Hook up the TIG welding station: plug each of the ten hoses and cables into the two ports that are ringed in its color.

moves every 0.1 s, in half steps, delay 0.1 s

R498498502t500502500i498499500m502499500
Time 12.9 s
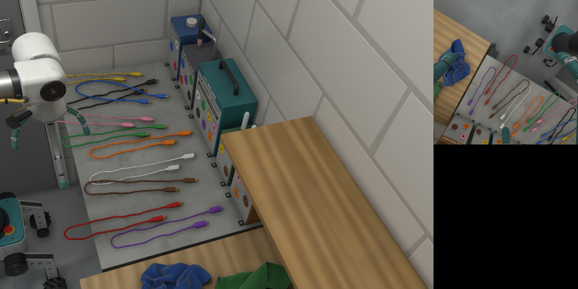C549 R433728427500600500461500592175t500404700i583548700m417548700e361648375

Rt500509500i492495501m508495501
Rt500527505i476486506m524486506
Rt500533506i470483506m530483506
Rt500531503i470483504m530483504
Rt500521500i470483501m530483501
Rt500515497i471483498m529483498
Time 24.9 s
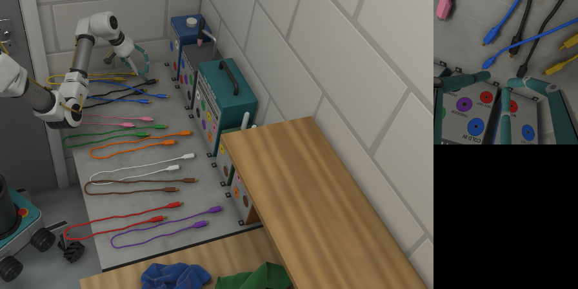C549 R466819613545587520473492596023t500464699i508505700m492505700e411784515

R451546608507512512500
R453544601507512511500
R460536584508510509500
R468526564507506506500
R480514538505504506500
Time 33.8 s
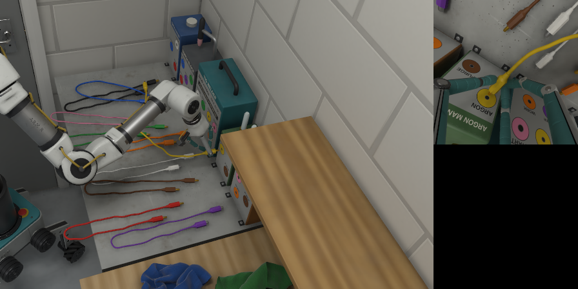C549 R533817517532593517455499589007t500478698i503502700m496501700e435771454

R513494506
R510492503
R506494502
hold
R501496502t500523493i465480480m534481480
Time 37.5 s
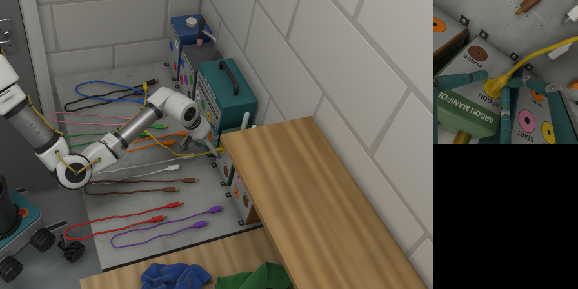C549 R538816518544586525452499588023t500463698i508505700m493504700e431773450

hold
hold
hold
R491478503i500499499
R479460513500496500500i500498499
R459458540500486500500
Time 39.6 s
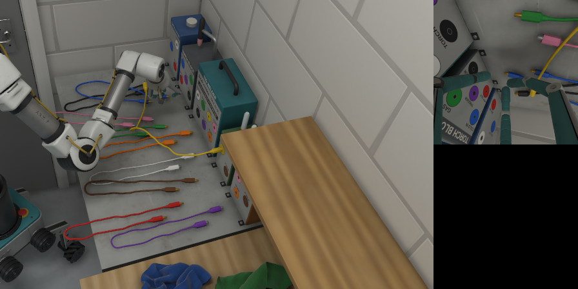C549 R488814583513584552403499526022t500465699i507505699m493504700e432777467

R409506621502454499500e509498582
R412512618502454499500e506496583
R417532609502454499500e501498580
R429554596502456499500
R445564571502462499500
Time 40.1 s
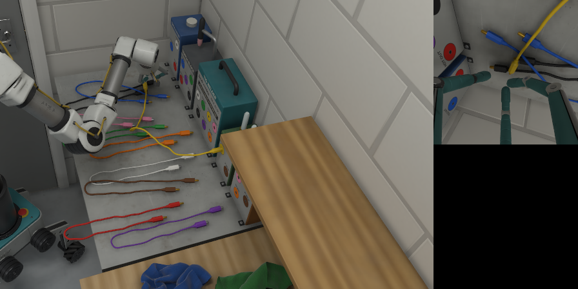C549 R470818606496584555400499495022t500465699i507505699m493504700e434777484

R463560547502472499500
R480540523502482499500
hold
hold
R496500501
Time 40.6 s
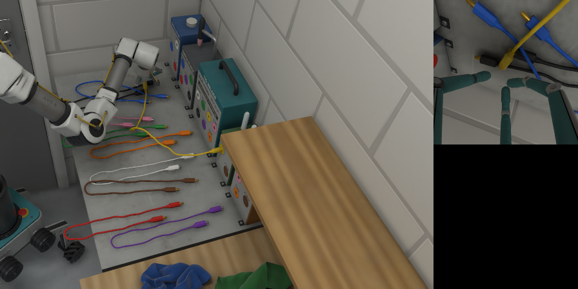C549 R464828614488583555402500479022t500465699i507505699m493504700e433777492

hold
hold
R498512501494500498500
R499528502489502497500
R499540504487502496500
R499544502489502497500
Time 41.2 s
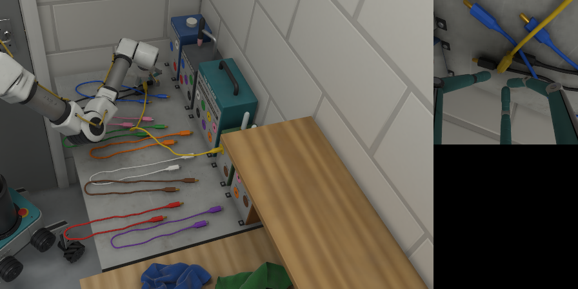C549 R464831614489585551402500479022t500465699i507505699m493504700e433776494

R496544501492502498500
R498538499
R496526499
R498514499498500499500
hold
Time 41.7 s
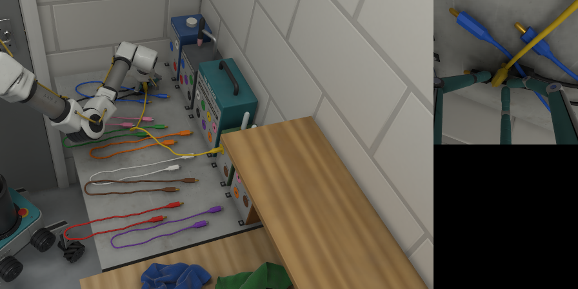C549 R464838614490587548402500480021t500465699i506505699m493504700e432777496

Rt500499500
hold
Ri502499501
hold
R496502499498500499500
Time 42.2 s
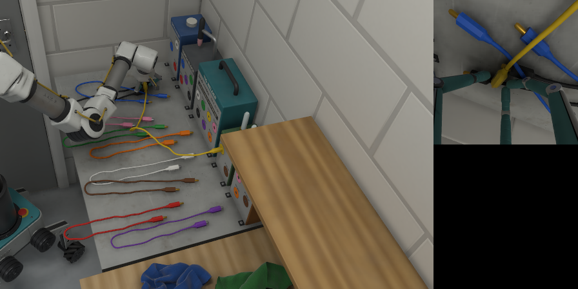C549 R464839614490587548402500480021t500464699i505505699m493504700e432777497

R496502501490500497500
R496502505480500496500
R496500507475500494500
R496498507475500494500
R497498503481500494500
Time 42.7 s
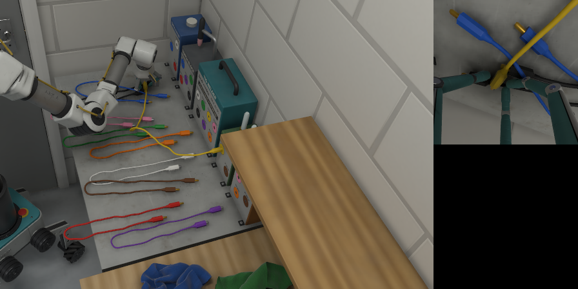C549 R464839614492592539402500479021t500464699i506504699m493504700e432775501

hold
hold
hold
hold
R496498501
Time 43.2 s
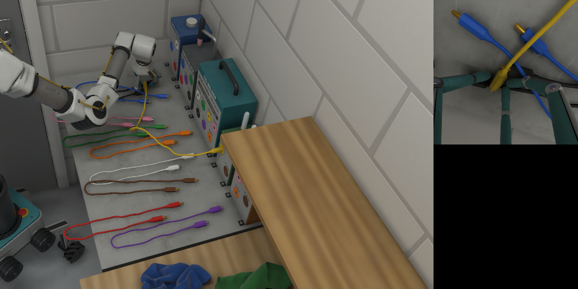C549 R464839614493594532402500480022t500464699i507504699m493504700e433773506

R498498501t500504500i496497500m505497500
R499498502
R503496503t500505500i496497500m505497500
R505496504499500502500t500505500i495497499m506497499
R506496502i494498499
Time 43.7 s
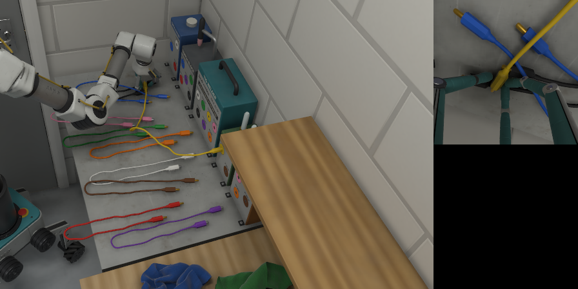C549 R464839615493594533402500480015t500469699i505502700m495502701e433773506

Rt500504500i493498499m506498499
R500496500t500504500
Rt500504500i497500498m502501498
R498492499t500506498i488495494m513494494
R498484499t500518494i473486486m528485485
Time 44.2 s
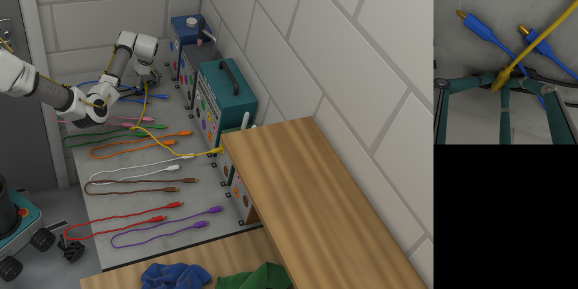C549 R465839615492594532402499480011t500474700i505502701m495501701e433772507

R498470499t500529489i460478476m541478475
R498458499t500531488i457477473m543477472
R498458499i458478473
hold
hold
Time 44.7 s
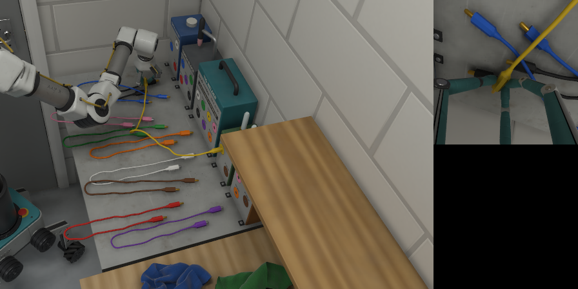C549 R465834615493594532402499480006t500478697i503501700m497501700e435771507

Rt500528490
hold
hold
R497474491504504499500e498506487
R495450482509508498500
R494418465515516498500
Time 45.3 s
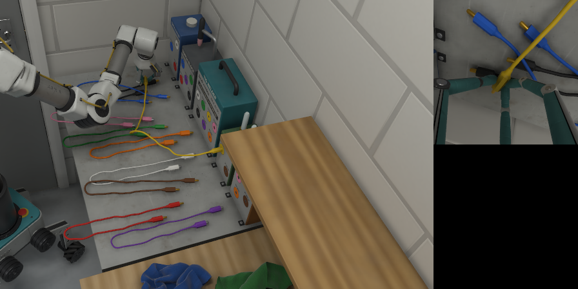C549 R465831614493594533402499481006t500478697i503501700m497501700e435771506

R494394450519520499500
R493378439521524500500
R492370435521524500500e504512416
R492366435523526501500e501510421
R491364433523526501500e499508429
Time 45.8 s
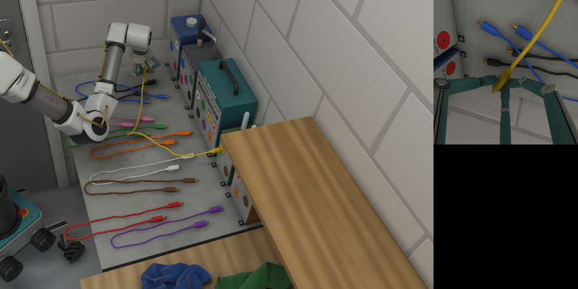C549 R465810605499589546400502495006t500478697i504501700m497501700e436774492

R491364433523526499500e499504433
R492366431523526499500e499504439
R495370427523526499500e497504441
R497376420523528501500e491504439
R502390411523530501500e486506435
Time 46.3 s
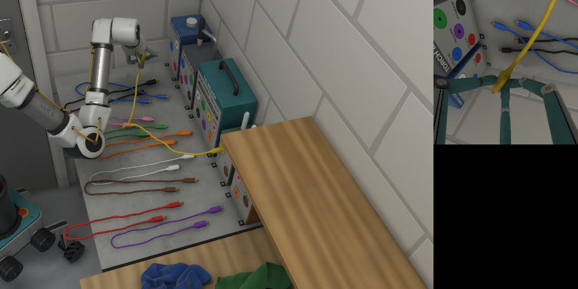C549 R465783593510580559401502514006t500478697i504501700m497501700e435776478

R505404406521532500500e480510435
R509426409515538498500
R511442416509544498500
R512458420502548499500
R513468422500548500500
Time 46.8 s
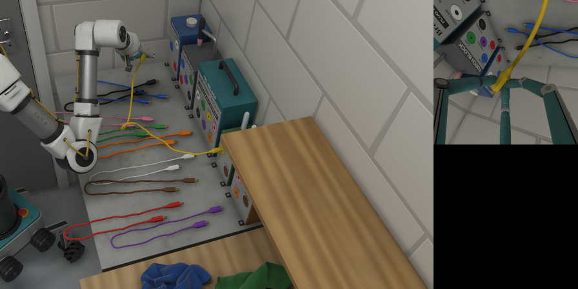C549 R468767575526573564408499538006t500478697i504501700m497501700e431778467

R514478427500544500500e478514496
R516484434500540500500e438548554
R514490439500536500500e400572616
R517496436498538499500e381574646
R517504430498544501500e390556630
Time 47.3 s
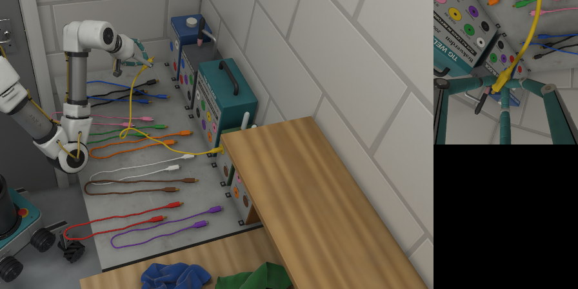C549 R473763561543572555422499562006t500478697i504501700m497501700e423784472

R520510427498548501500e419534582
R525516430498550501500e449520537
R531520438498550501500e469512507
R537528446498550501500e480508496
R552542453494540507500e493502494
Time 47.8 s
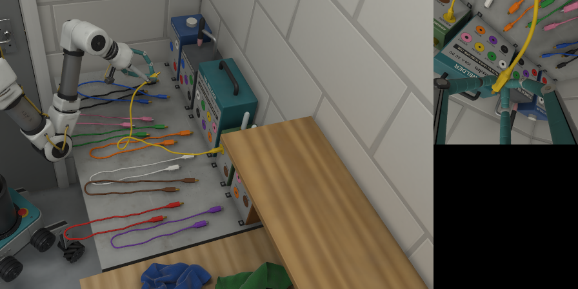C549 R479766546557573538446499584006t500478697i504501700m497501700e408792488

R568560460489526516500
R583578475487514521500
R590592494488506526500
R590602513488502526500
R589606525488502526500
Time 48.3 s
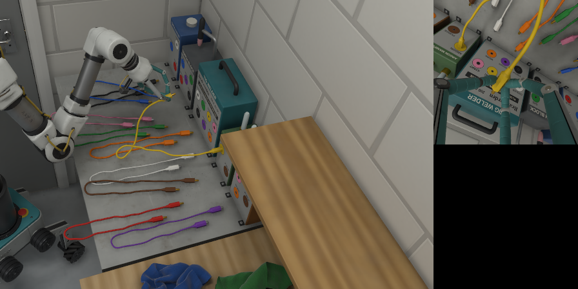C549 R494780540552582524459499591006t500478697i504501700m497501700e409791487

R589608531488500526500
R588608535491500524500e550472530
R586602534491500524500
R582590533491500522500
R572566530493500517500
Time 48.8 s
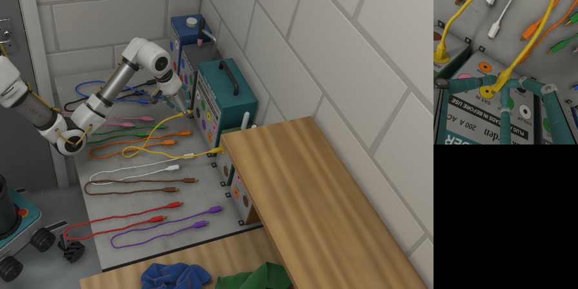C549 R511803546537591517459499591006t500478697i504501700m497501700e419786492

R561542527494500513500
R541520517
hold
hold
hold
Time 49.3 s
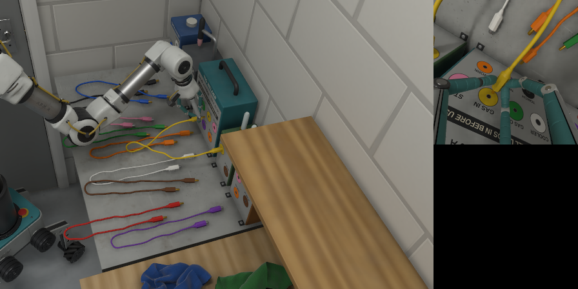C549 R521811550530595514459499591006t500478697i504501700m497501700e427780497

hold
R498496499
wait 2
R508496502499500504500
R517496505498502506500
R522496509498502506500
R520496508
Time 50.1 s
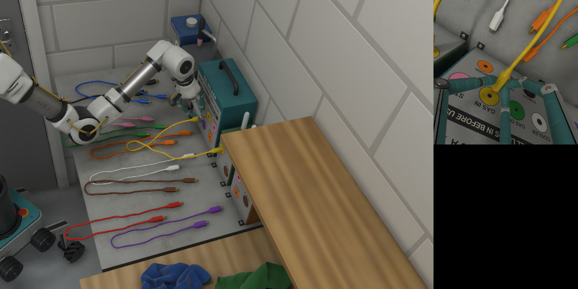C549 R522811550529595514459499591006t500478697i504501700m497501700e429778498

R515496507
R511496505
hold
hold
hold
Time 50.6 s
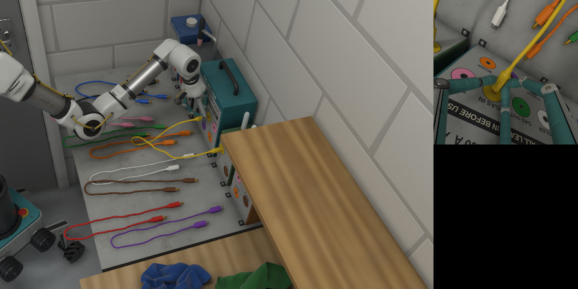C549 R525811551527595513460499592006t500478697i504501700m498501700e432776500

hold
R505496504503500489500t500540483i446471459m553470459
R507496504508500480500t500542481i444469456m555468455
R509496505512500472500t500543481i443469455
R511494505513500471500m556468454
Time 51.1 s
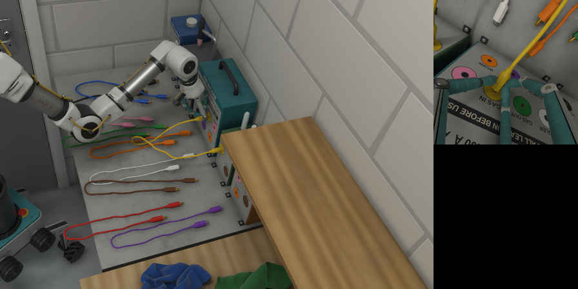C549 R526811552533593515460499592006t500478697i504501700m499501700e430777498

R515492507511500478500t500542481i442469454m555468454
R518490510
Rm553467455
R516490511m552468455
hold
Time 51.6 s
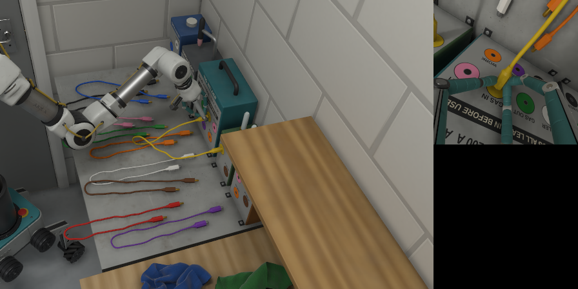C549 R528811552542589519461499592009t500479696i509500700m503501699e426781494

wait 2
Ri437469453
hold
R504492507
R500490508
R501490511
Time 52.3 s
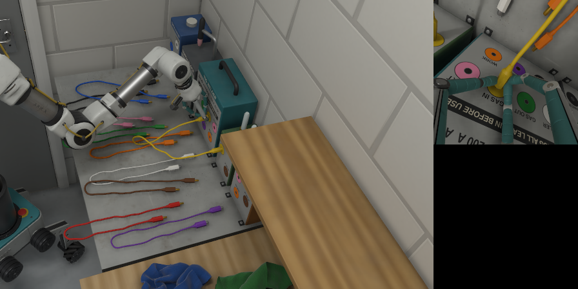C549 R528811552542589519461499592011t500479696i510500701m505502698e426781495

R504488514m549468456
R510488516
R514486517
hold
hold
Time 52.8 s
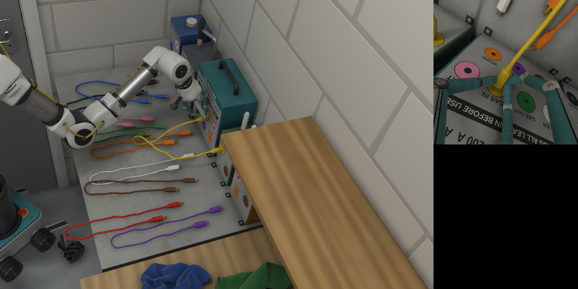C549 R528810552542589519461499592013t500479696i511499701m506501698e426781495

Rm546469458
R511490514m545469458
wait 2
R505492512
R502494509
R498494508
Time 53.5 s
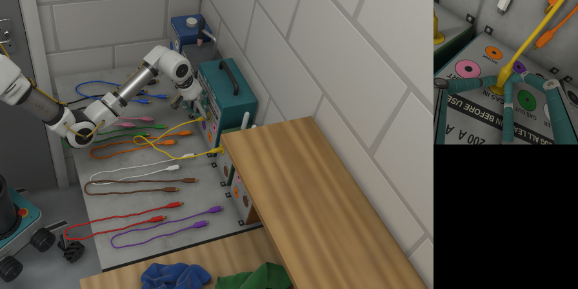C549 R529810553543589518461499592017t500479696i514498701m509500697e426781495

R496494505
hold
R496496507501496498500
hold
hold
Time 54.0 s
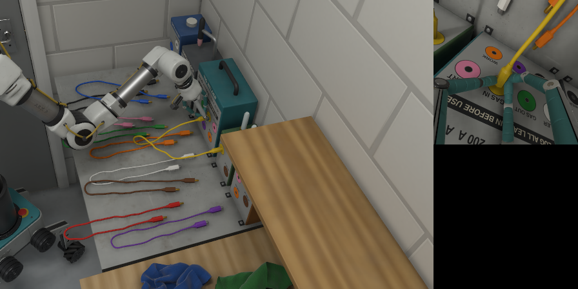C549 R529810553543588519461499592016t500479696i513498701m509501697e426781495

Rt500511496i458485479m520483484
Rt500485500i495506498m484504502
Rt500481500i495507499
Rt500481500i495507499m480505503
Rt500498501m476505505
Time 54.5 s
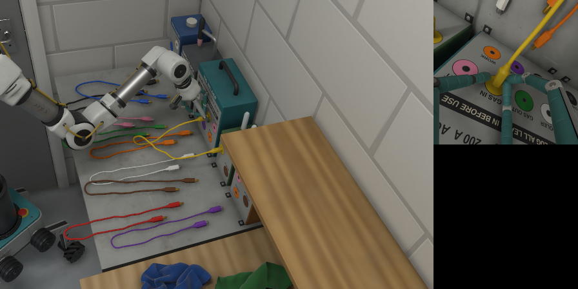C549 R528810553543588519460499592024t500462696i512503701m504500696e425782494

Rt500510500m472505506
Rt500513500m468506508
Rt500508500m468506508
Rm468506507
R509490505m468506506
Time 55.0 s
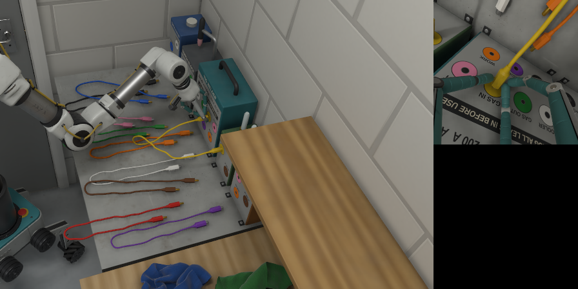C549 R527811553543588520459500591014t500471697i509505700m498501699e425782494

Rm468506506
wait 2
R491492502504504493500m470505505e483510501
R472492496506506487500m471505505
R456494487508508481500m473505504
R452496479508508481500t500501499m479507501
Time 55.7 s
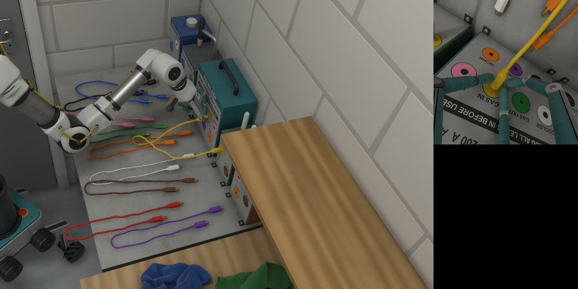C549 R525811553547586521460499592022t500471697i508504700m485503702e422784492

R462498482505506485500t500502499m494506498
R474498488m508504497
R487496494501502496500
Rt500496502
Rt500494503
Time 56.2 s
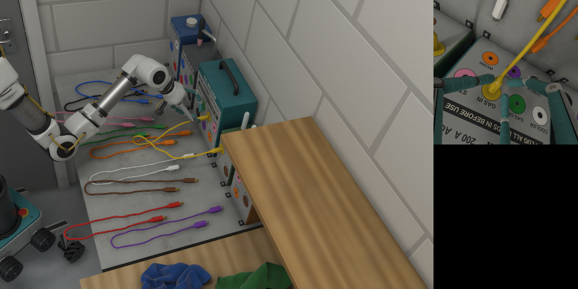C549 R520810550555581522463500593026t500473696i508504700m480510700e413790488

Rt500494503
Rt500496502
hold
R495498496t500505500m506497499
R492500493
R491502489t500505500m506497500
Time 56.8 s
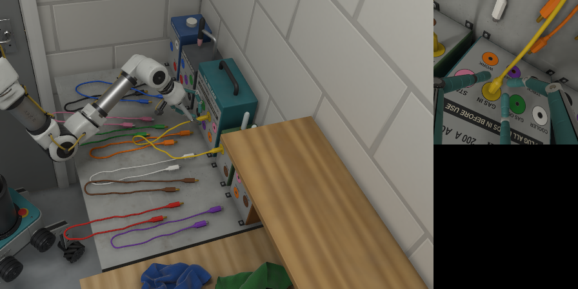C549 R520810550554581522463500593029t500466700i508504700m482509700e412790487

R489504486t500505500m505498500
R489504486t500505500m505498500
Rt500505500m505498500
Rt500505500
Rt500505500
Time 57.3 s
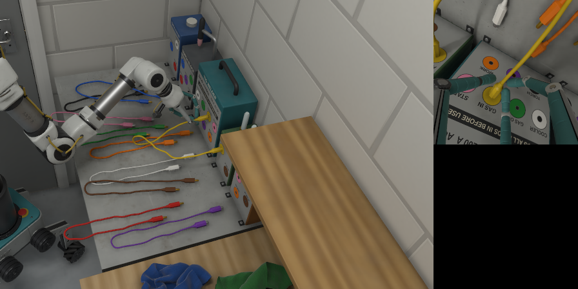C549 R519811548554581522463500593016t500476699i508504700m491505700e411791485

Rt500505500
Rt500505500
Rt500505500
Rt500505500
Rt500505500
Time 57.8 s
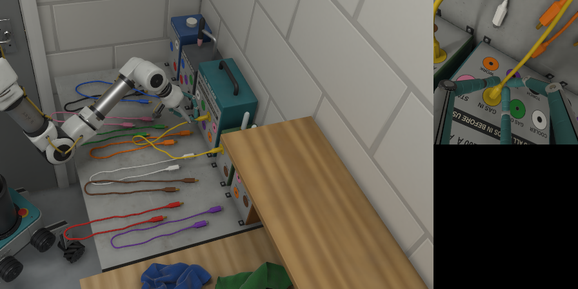C549 R519812548554581522463500593009t500484700i508504700m493504700e411791485

Rt500505498i493496497m507495497
Rt500513495i482490492m518489492
Rt500516494i478487490m522486490
R498494501t500516494
R498492501
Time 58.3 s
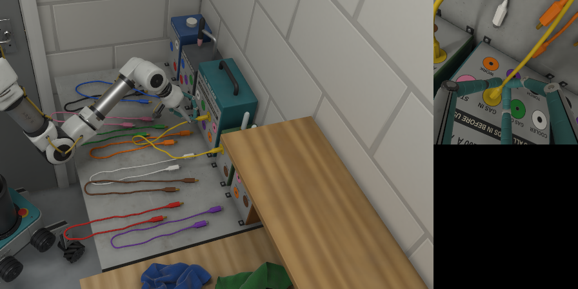C549 R519812548554581522463500593002t500487699i505502698m498503698e411791485

R501490504t500517494i479489490m519487490
R505490506i478489490
Rt500518493i477488489m521486489
Rt500521492i474487487m524485487
Rt500523491i472485485m526483485
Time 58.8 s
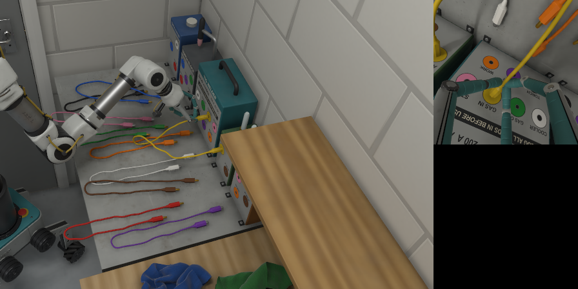C549 R519811548554581522463500593002t500487699i505501698m498503698e411790486

R505496504
Rt500522491
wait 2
R508496500
R512496502
R516496503
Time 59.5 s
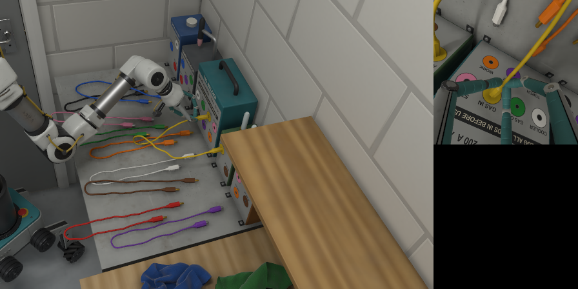C549 R519811548554581521464500593001t500487699i505501698m498503698e412790486

R519496506
R521496506
R522494509
R522494509
R522494509
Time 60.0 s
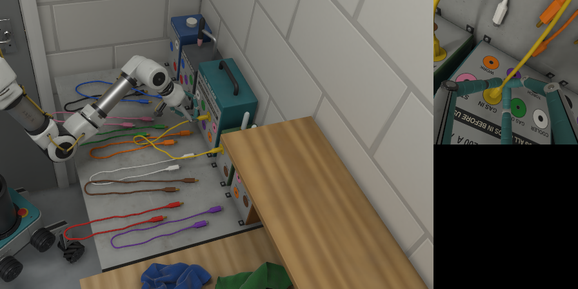C549 R520811548554582521464500593001t500487698i505501698m498503698e413790487

hold
Ri472486486m525484486
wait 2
R507496504
R499498502
R494498500
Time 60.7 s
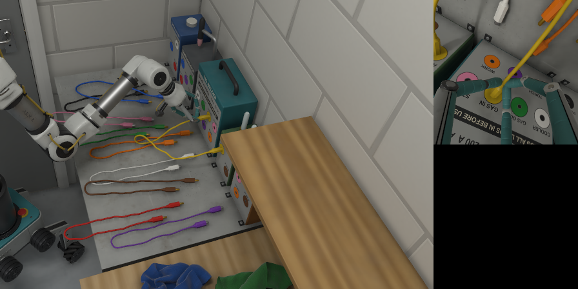C549 R520811548554582521464500593002t500487698i505501698m498503698e414789487

R489500497
hold
hold
hold
R492498500
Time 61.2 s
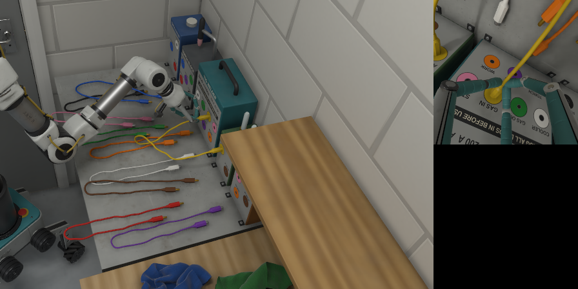C549 R520811548555581522463500593001t500487698i505501698m498503698e412790486

hold
hold
Rt500493499i502504501m494502501
Rt500495498
hold
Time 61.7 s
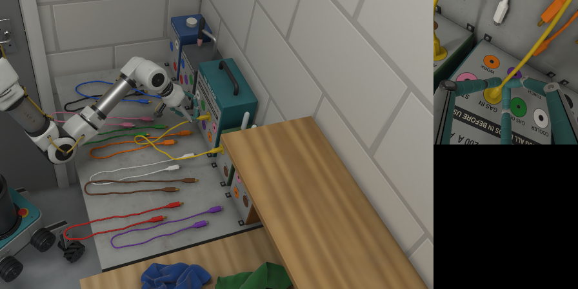C549 R520811548555581522463500593005t500484698i505502698m495503699e412790485

Rt500491501
Rt500487502
Rt500486502
Rt500490501
Rt500495501i501500501
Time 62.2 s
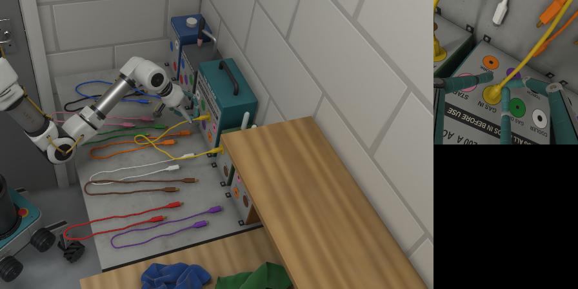C549 R519811548554581522463500593020t500468699i507505699m492505699e411790485

hold
hold
R491478503
R483460514
R466458542500504500500e499496544
R450468575500510500500
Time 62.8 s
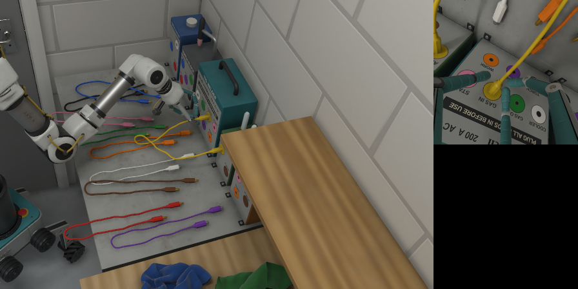C549 R518808549555581522463500593023t500465700i508505700m492505699e412790486

R438484602499514502500
R431490619499516502500
R427494624499516502500
R426496628500516500500
R426498628500516500500
